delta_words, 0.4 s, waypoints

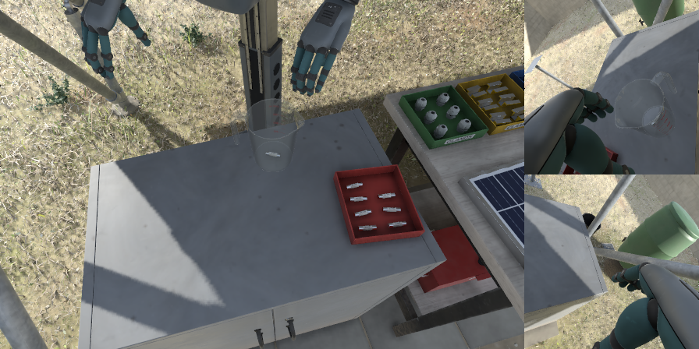R -303 403 559, 0 100 0, -52 0 -85, 96, tips 15 -12 123, 21 106 124, 4 106 125, -13 107 122, -28 104 102. L 81 424 511, -1 100 -3, 58 3 81, 82, tips 15 2 124, 21 -95 126, 4 -95 125, -13 -96 122, -28 -97 106. Camera 650, -4 84 53, 100 4 0

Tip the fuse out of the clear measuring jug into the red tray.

R up 1 near 1 tipaway 0 L left 35 down 32 near 1 tipnear 5 cw 15 tipleft 2 close 22t500491500i500508500m500510500r500513500l501511503
